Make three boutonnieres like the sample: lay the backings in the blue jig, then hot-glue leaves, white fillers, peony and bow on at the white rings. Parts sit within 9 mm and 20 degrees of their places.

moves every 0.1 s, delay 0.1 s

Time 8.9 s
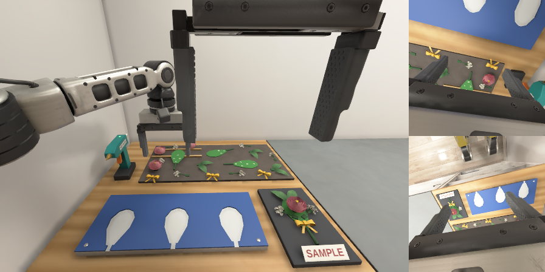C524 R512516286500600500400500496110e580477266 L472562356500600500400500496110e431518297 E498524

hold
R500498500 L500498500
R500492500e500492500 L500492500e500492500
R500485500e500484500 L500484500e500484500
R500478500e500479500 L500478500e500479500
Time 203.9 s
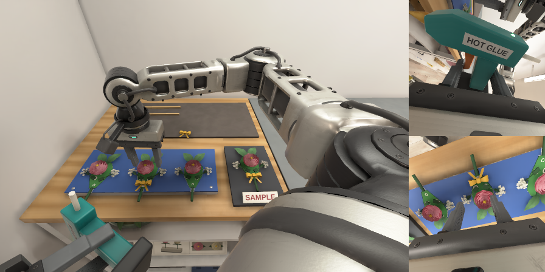C540 R462588328500600500400500504052e531534345 L467572274570516570512401511052e426595170 E454540

R524501559500503500500 L546498531505513500500
R524501560501503500500 L553499534506515500500
R524500560501503500500e518496498 L556499535506516500500e521506562
R523500558501503500500 L555499535505516500500e524501562
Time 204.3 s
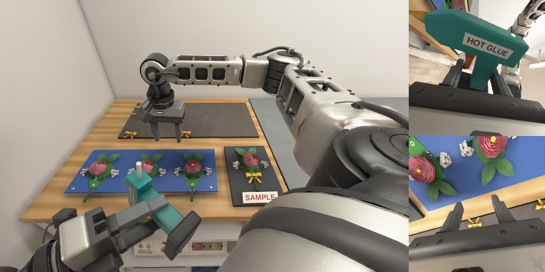C540 R473589356500600500400500509057e545533345 L489572289584511553513401501052e432600198 E454540

R522500554501503500500 L553500534505515500500
R517500541 L542508527504512500500
R511500527500501500500 L529516519503508500500
R504500512 L515517510502504500500
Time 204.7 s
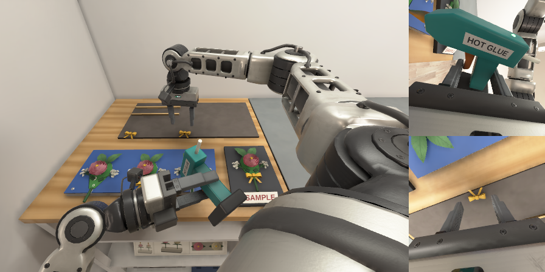C540 R481588374500600500401500512057e547533344 L507575301592509538513401493052e440599216 E454540

R501500503 L505512503
L500506500
hold
L500500500500500500500
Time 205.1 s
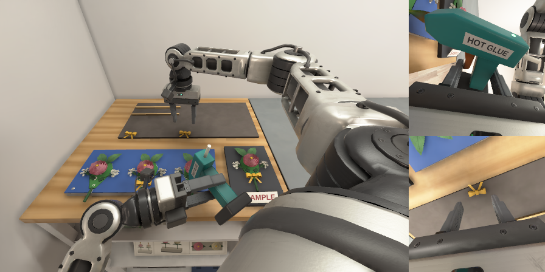C540 R481588375500600500401500512057e547533344 L509578302593509537513401492052e442599217 E454540

hold
R500501500 L500499500500500500490
R499505500
R499511500500501499500
R499519499
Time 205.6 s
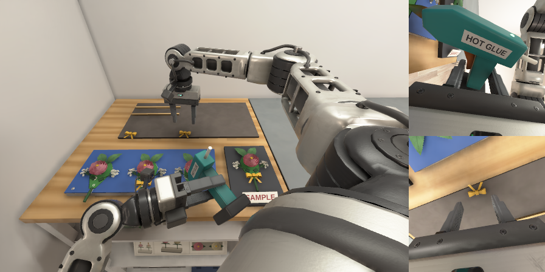C540 R481590375500600500401500512057e546534344 L509578302593509537513401492044e442599217 E454540

R499524499500501500500
R500524499
R500519500
R500513500
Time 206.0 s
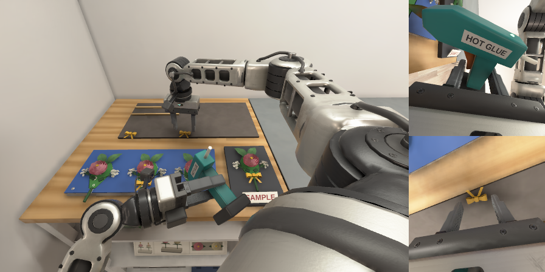C540 R481598375500600500401501513057e545536344 L509578302593509537513401492044e442599217 E454540

R500508500
R500504500
hold
R500501500500500500471 L499500500500500500508
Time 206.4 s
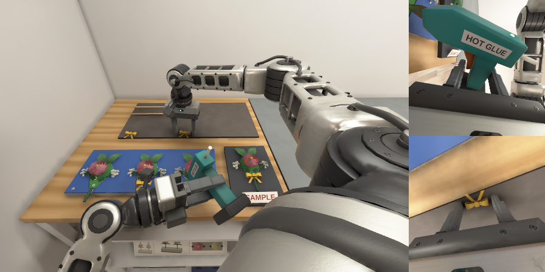C540 R481602375500600500401500513057e545538344 L509578302593509537513401492044e442599217 E454540

hold
hold
L500499500500500500497
hold
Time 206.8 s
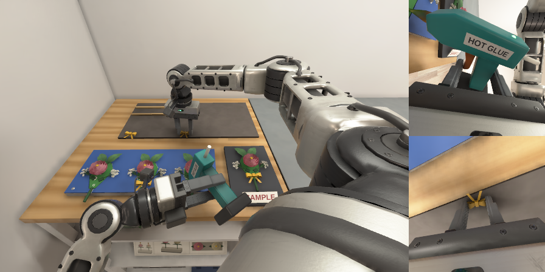C540 R481602375500600500401500513033e545538344 L508578302593509537513401492053e442599217 E454540

hold
hold
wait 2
R500489500 L500490501
R500477499 L498480500
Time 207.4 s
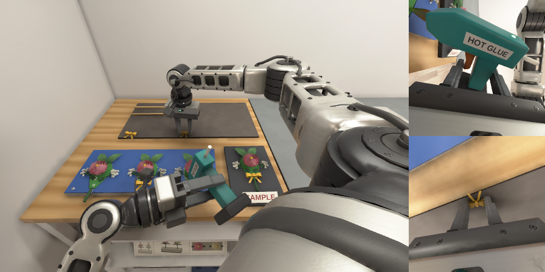C540 R481602375501600500401501513031e545538344 L508578302593509537513401492051e441599217 E454540

R501466492 L488479499500498500500
R503465481500499500500 L474487498499495500500
R506476465500497500500 L455494494497491500500
R508491451500496500500 L442499488496488499500
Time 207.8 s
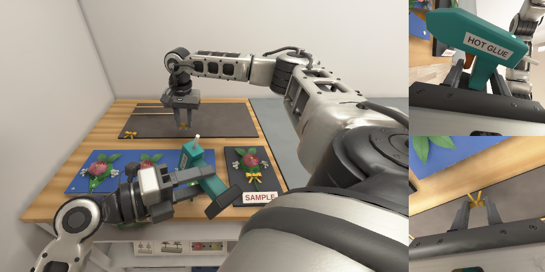C540 R481589369500600500401500512031e548534344 L501571302591510541514401494051e438598217 E454540

R510498444500495500500e523497495 L440501480495486499500
R510500442500495500500e519495496 L444501473495486500500
R511501441499495500500e514497496 L452501465496486500500
R511501440499496499500 L459502458496486500500
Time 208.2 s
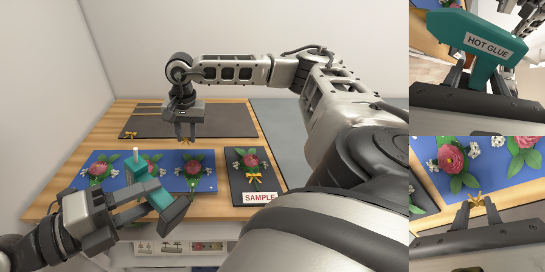C540 R487588343500600501400500504031e559532342 L474571290579514560513401505051e426598193 E454540

R510500441499496500500 L470505456496487500500e500495435
R510501446499496500500 L480509460496489500500
R508501459499496500500 L490511474498493499500
R504501473 L496510488
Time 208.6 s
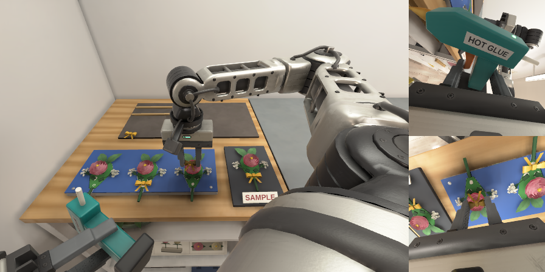C540 R491588323500600501400500499031e560532341 L465574275569517570512401512051e426596173 E454540

R501501487 L499507497
L500503499499500500500
hold
R500500500
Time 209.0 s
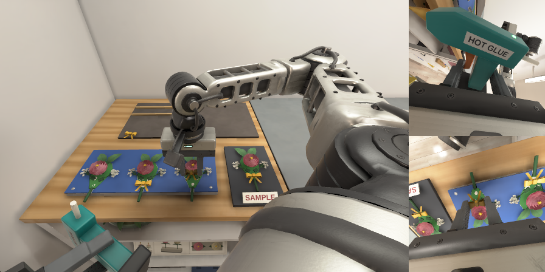C540 R491588318500600500400500498031e559533342 L464576273568517571512401512051e428595167 E454540

hold
R501505500
R501510500
R501517500
R501522500
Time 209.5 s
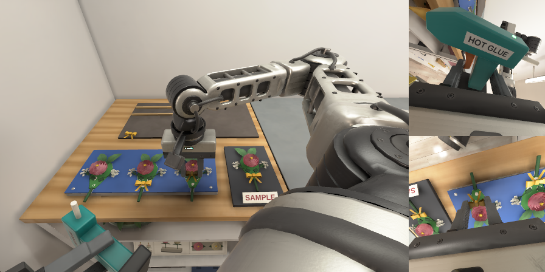C540 R492590318500600500400500498031e560533342 L464576273568517571512401513051e428595167 E454540

R501522500
R500517500500501500500
R500512500
R500507499
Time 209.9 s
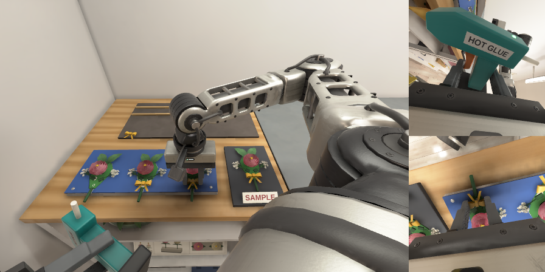C540 R492599318500600500400500499031e559537341 L464576273568517571512401513051e428595167 E454540

R500503500
R500502500500500500522
hold
hold
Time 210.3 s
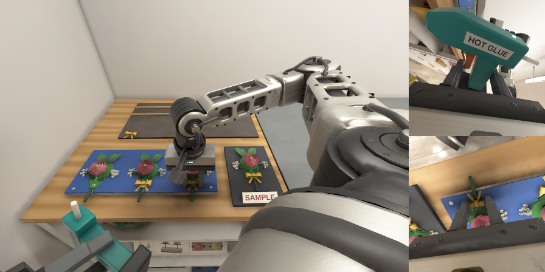C540 R491600318500600500400500499048e559537342 L464576273568517571512401512051e428595168 E454540

hold
hold
hold
R502491499 L500493500
R502479501 L499488502
